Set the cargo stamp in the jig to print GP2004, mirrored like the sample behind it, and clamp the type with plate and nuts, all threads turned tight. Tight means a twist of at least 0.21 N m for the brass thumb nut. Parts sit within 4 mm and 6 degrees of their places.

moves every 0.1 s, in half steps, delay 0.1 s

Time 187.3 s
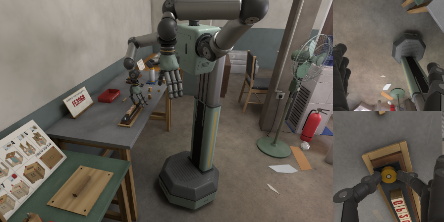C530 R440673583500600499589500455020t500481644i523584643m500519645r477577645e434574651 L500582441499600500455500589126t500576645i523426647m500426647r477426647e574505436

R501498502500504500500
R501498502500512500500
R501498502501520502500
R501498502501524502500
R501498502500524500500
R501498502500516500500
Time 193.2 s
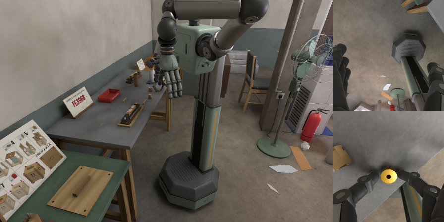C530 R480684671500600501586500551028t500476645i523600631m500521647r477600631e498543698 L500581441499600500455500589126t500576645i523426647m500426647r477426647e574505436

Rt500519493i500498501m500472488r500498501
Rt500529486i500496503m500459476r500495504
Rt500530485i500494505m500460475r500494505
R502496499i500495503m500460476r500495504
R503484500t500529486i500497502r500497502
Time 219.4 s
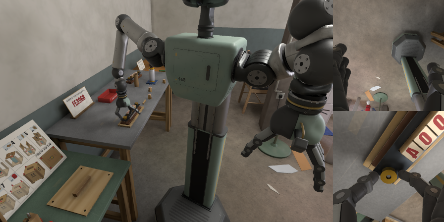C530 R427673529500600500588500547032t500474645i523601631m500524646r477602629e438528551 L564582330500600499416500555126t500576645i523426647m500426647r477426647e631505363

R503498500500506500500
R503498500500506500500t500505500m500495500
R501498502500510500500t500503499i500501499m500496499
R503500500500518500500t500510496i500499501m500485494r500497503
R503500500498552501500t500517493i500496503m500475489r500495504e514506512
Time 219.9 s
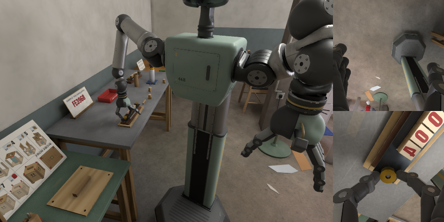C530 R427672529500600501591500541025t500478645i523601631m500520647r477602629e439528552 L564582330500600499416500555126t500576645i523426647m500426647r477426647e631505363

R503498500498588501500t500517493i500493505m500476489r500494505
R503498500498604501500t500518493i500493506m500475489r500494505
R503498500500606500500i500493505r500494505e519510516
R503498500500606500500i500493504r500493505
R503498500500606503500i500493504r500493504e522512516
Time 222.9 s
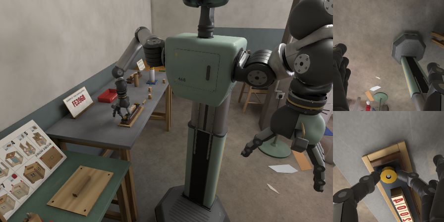C530 R427673529500600500412500548025t500478645i523578645m500521646r477578645e462546567 L564582330500600499416500555126t500576645i523426647m500426647r477426647e631505363

R500498500500480500500t500497500m500503500
R502496499500446500500m500502500e489488495
R502494499502412499500i500510495r500510495e483482493
R500496500502396499500i500515491m500501500r500513493
R500498500499392498500i500515491r500517490e477478489
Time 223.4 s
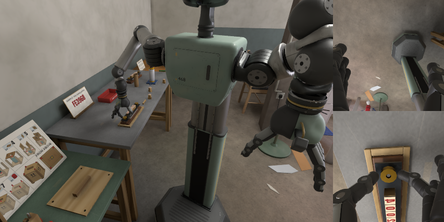C530 R427672529500600501401500511031t500475645i523581644m500523646r477581643e460544566 L565581330500600499416500555126t500576645i523426647m500426647r477426647e631505363

R503498500499394498500i500513491r500515490
R501498502500392500500i500510492e478484486
R501500502500392500500i500507494r500506495
R503500500502394499500r500503497e479484488
R503498500502392499500i500503498r500502498
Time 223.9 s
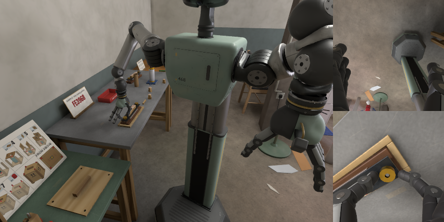C530 R427672529500600500439500421031t500475645i523600631m500523646r477600631e454538563 L565582330500600499416500555126t500576645i523426647m500426647r477426647e631505363

R503498500499392498500
R504500502499392498500r500501499e481484487
R503500500500394500500
R502498503500394500500e483488487
R502498503502392499500
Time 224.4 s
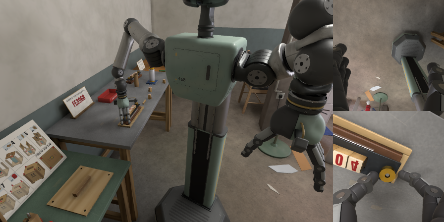C530 R427672529500600500535500406031t500475645i523603629m500523646r477602629e447533559 L564581330500600499416500555126t500576645i523426647m500426647r477426647e631505363

R501498502500392500500e482488486
R503500500500392500500
R501500502500392500500
R502500503502392499500e482490486
R501502502502392499500
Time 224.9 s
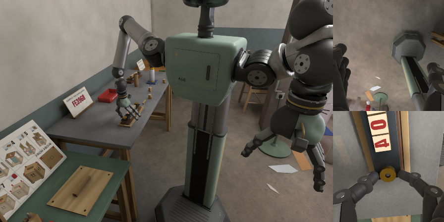C530 R427672529500600500598500481031t500475645i523603629m500523646r477602629e442530554 L564582330500600499416500555126t500576645i523426647m500426647r477426647e631505363

R501502502499400498500
R502502503499438498500
R501500502500478500500
hold
hold
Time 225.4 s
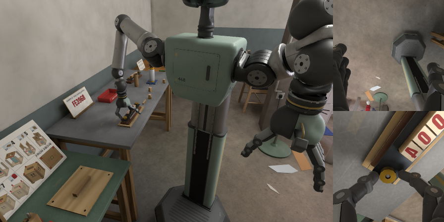C530 R427673529500600500588499547031t500475645i523603629m500523646r477602629e438528551 L564582330500600499416500555126t500576645i523426647m500426647r477426647e631505363

R504500502498504501500t500502500m500499500
R504500502498506501500t500505500m500496500e507502507
R502498503501506502500e507502507
R501498502501508502500t500505500m500496500
R503500500500510500500t500503499
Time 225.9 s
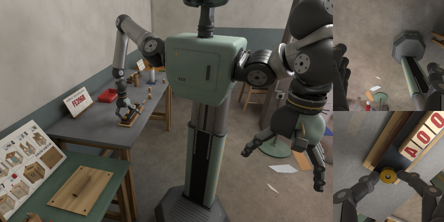C530 R427673530500600500590500544026t500477645i523603629m500521646r477602629e439529552 L564581330500600499416500555126t500576645i523426647m500426647r477426647e631505363

R504500502500518500500t500511496i500497502m500484494r500496503
R504498502498552501500t500520492i500494505m500472487r500494505
R503498500498586501500t500522491i500494505m500470485r500494505e518508514
R503498500498602501500i500494505m500471487r500494505
R503498500498606501500t500520492i500494505m500473488r500494505
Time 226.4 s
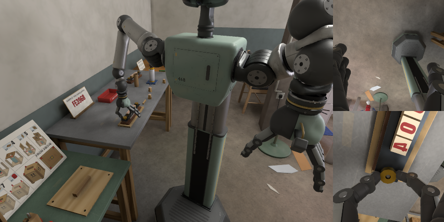C530 R427673529499600500600501507021t500479645i523598633m500518645r477598633e441530554 L564582330500600499416500555126t500576645i523426647m500426647r477426647e631505363

R503498500500608500500t500519492i500493505m500474488r500493505e519512516
R500498500500606500500t500518493i500493505m500475489r500493504
R500498500498606501500i500494504m500476490r500493504e522514516
R500498500498606501500t500517493i500494503m500477490r500493504
R500498500498606501500r500493504e524514517
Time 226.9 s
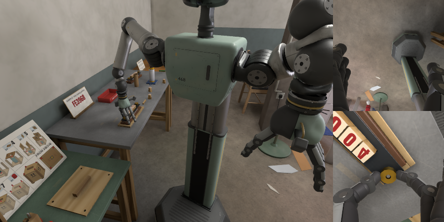C530 R427673529500600500559500420021t500479645i523589640m500518646r477588640e446533558 L564581330500600499416500555126t500576645i523426647m500426647r477426647e631505363

R500498500500606500500t500516494i500496502r500493504
R500498500500606500500i500495503m500477491r500493503e524518517
R500498500498606501500i500494503
R500498500498608501500
R500498500500606500500i500498501m500478491e522518514
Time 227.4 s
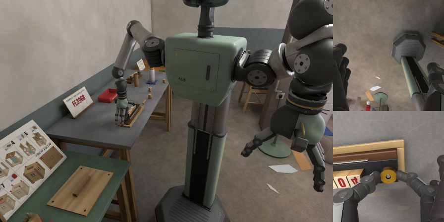C530 R427673529500600500465500406022t500479645i523582644m500518646r477578645e452537562 L564581330500600499416500555126t500576645i523426647m500426647r477426647e631505363

R500498500500606500500i500498501
R501498502500606503500t500515494m500479491
R501498502501604502500e524520512
R501498502500606500500
R501498502498606501500
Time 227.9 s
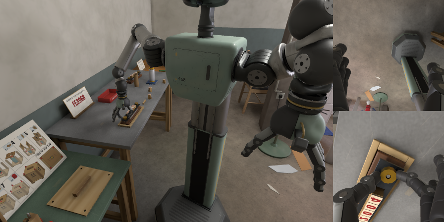C530 R427673529499600500402499479022t500479645i523578645m500519646r477577645e458543565 L565581330500600499416500555126t500576645i523426647m500426647r477426647e631505363

R501498502498600501500e524522510
R501498502500562500500
R501498502500522500500
hold
hold
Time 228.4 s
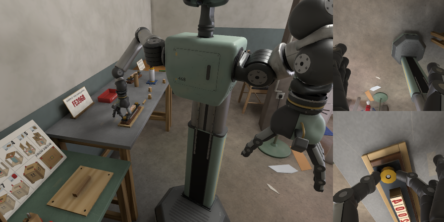C530 R427673529500600500411500545022t500479645i523578645m500519646r477577645e463547567 L565582330500600499416500555126t500576645i523426647m500426647r477426647e631505363

R503496500500502500500t500511496m500484494
R503496500500504500500t500504499m500494498
R501496502500504500500t500499500m500501500
hold
Rt500499500
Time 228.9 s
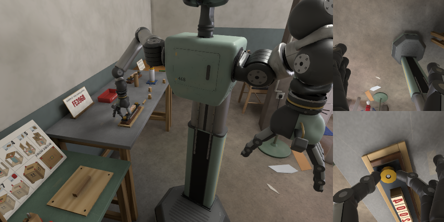C530 R427673529500600500412500547024t500478645i523578645m500520646r477577645e463547567 L564581330500600499416500555126t500576645i523426647m500426647r477426647e631505363

R503498500500498500500m500501500
R502498499500492500500t500497500i500502499m500503500r500502499
R502498499500480500500
R500496500500446500500i500503499r500503499e489486495
R501496502500412500500i500513493r500513493
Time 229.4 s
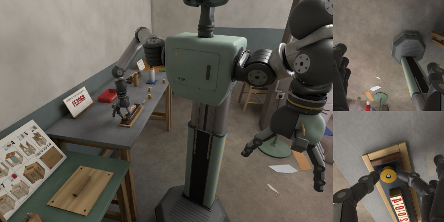C530 R427672529500600500409500541030t500476645i523579645m500523646r477578644e462546567 L565582330500600499416500555126t500576645i523426647m500426647r477426647e631505363

R503496500502396499500i500516490m500501500r500517491e477478489
R503498500502394499500i500516489r500516490
R500498500499392498500i500512491r500512491e480480490
R501498502499392498500i500508493
R503500500500394500500i500505496r500505496
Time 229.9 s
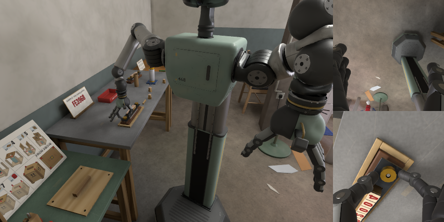C530 R427672529500600500413500451032t500474645i523597634m500524647r477596635e457540564 L564582330500600499416500555126t500576645i523426647m500426647r477426647e631505363

R503500500500394500500i500503497e479484488
R503498500502392499500
R503498500502394499500r500504496e478484486
R503500500500392500500
R501500502500394500500e481486487
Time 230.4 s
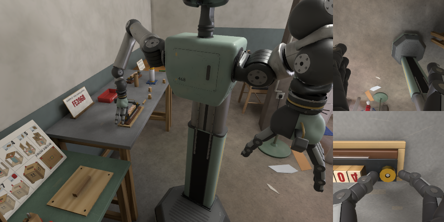C530 R427672529500600501495501400032t500474645i523602629m500524647r477600631e450535561 L564582330500600499416500555126t500576645i523426647m500426647r477426647e631505363

R502498503500392500500
R502498503500394500500r500502498e482486486
R504498502502394499500
R503498500502394499500e483490487
R501500502500394500500r500505495
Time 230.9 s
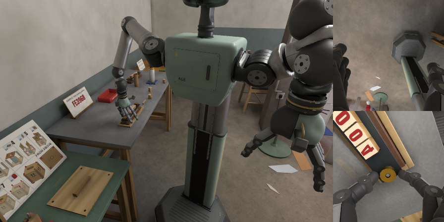C530 R428672529500600500582500443032t500474645i523602629m500524647r477598634e444531556 L565582330500600499416500555126t500576645i523426647m500426647r477426647e631505363

R502500503500394500500
R501502502500392500500e478492484
R501504502500400500500
R501502502500438500500
R501500502500478500500
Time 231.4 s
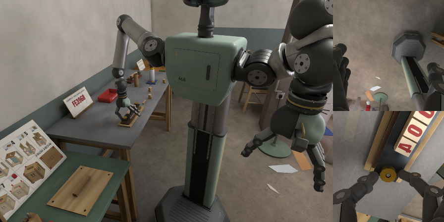C530 R427672529500600500593500537032t500474645i523602629m500524647r477598633e439529552 L564581330500600499416500555126t500576645i523426647m500426647r477426647e631505363

hold
hold
R504498502500502500500
hold
R501500502500502500500t500504500m500497500
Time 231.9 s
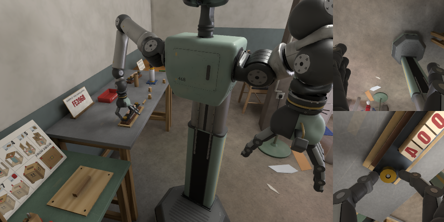C530 R427673529500600500589500546032t500474645i523602629m500524647r477598633e438529552 L564582330500600499416500555126t500576645i523426647m500426647r477426647e631505363

R501500502500504500500t500506500m500495500
R501500502500506500500
R501500502500506500500t500501500m500498500
R501498502500508500500t500506498i500499502m500491497r500504497
R503498500500512500500t500514495i500496503m500480492r500501499
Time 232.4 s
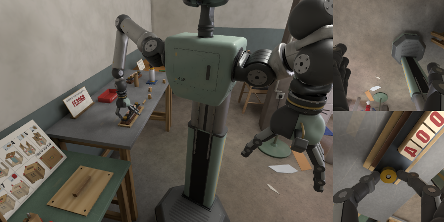C530 R427673529500600500591500542026t500478645i523602629m500521647r477598633e438529552 L564582330500600499416500555126t500576645i523426647m500426647r477426647e631505363

R503500500500536500500t500519492i500494505m500473488r500497502e513506511
R503500500500576500500i500494505m500475489r500493505
R503498500498606501500t500518493i500494505m500475489r500494505
R503498500498614501500i500494505r500493505e519510516
R503498500500614500500i500493505r500493504
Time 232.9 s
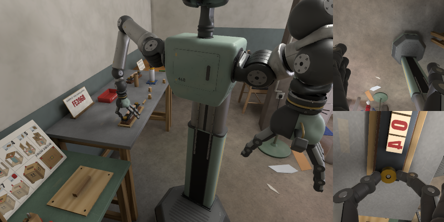C530 R427673529500600500600500490022t500479645i523596634m500519646r477594636e441530554 L564581330500600499416500555126t500576645i523426647m500426647r477426647e631505364

R502498499501616502500i500493504m500476490r500494504e524514520
R502498499501616502500t500517494i500493504r500494504
R500498500498616501500i500493504r500493504e526516518
R500498500498614501500i500493504r500496502
R500498500501616502500i500493504e524516517
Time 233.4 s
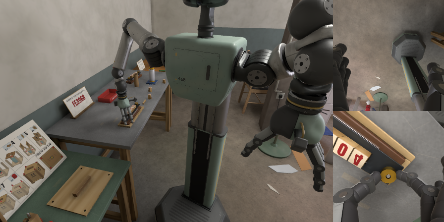C530 R427673529500600500538500408022t500479645i523586641m500519646r477585642e447534559 L564581330500600499416500555126t500576645i523426647m500426647r477426647e631505363

R500498500501616502500t500516494m500477491r500498501
R500498500500618500500i500496502r500497501e523518515
R500498500498616501500m500478491
R500498500500614503500e529520516
R500496500501614502500t500515494m500479491r500497501
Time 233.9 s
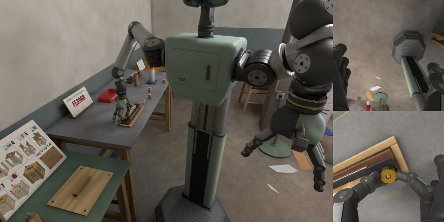C530 R427673529500600500435500424022t500479645i523579645m500518646r477580644e454539563 L564581330500600499416500555126t500576645i523426647m500426647r477426647e631505363

R500496500500616500500m500480492r500498501e528522515
R501498502500616500500
R501498502501616502500e529526513
R501498502501590502500
R501498502498544501500
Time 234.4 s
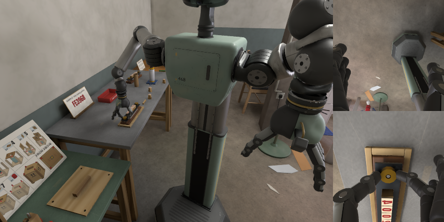C530 R427673529500600501402500522022t500479645i523578645m500519646r477578645e461546567 L564581330500600499416500555126t500576645i523426647m500426647r477426647e631505363

hold
R501496502500500500500
hold
hold
R500498500500502500500t500507498m500490497
